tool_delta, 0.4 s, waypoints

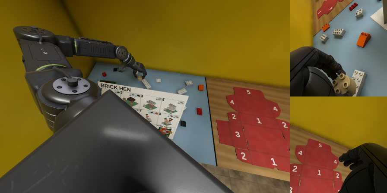R 518 224 31, 0 100 0, 65 0 76, 81, tips 13 -10 103, 18 89 104, 3 90 105, -11 90 102, -24 88 86. L -35 523 433, 1 100 1, -100 1 4, 26, tips 13 -19 104, 20 -58 105, 5 -57 105, -8 -35 47, -18 -35 43. Base. Head 40 61. Camera 1487, 0 88 48, 100 0 0

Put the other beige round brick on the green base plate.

R500500500 L540632510500501508486t501488498i500505498m501504498r499499499l500500500 B500500500 E500500
